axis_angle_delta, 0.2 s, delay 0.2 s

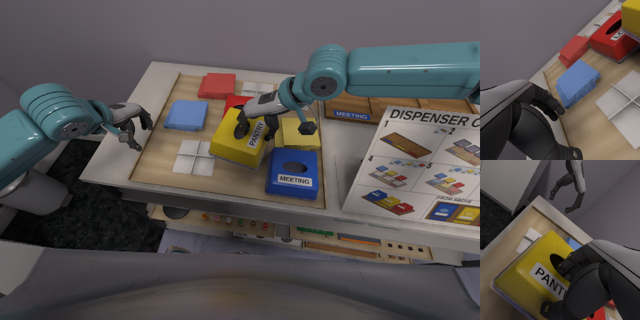R 445 -29 156, 0 -1 -100, 33 94 -1, 39, tips 15 19 124, 21 73 125, 4 73 125. L 439 279 138, 0 0 -100, -100 5 0, 56, tips 15 -12 124, 21 -82 125, 4 -82 125. Base. Camera 122 3 565, 51 2 -86, 4 -100 0

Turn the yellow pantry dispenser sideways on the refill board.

right position: -1.6 0.7 0.0; rotation: 0.02 0.00 -1.00 17.9; gripper: 2.4; thumb: 0.1 0.5 -0.1; index: 0.0 -0.2 -0.1; middle: 0.0 -0.2 -0.1
left position: 0.0 0.0 0.0; gripper: 5.6; thumb: 0.0 0.0 0.0; index: 0.0 0.0 0.0; middle: 0.0 0.0 0.0
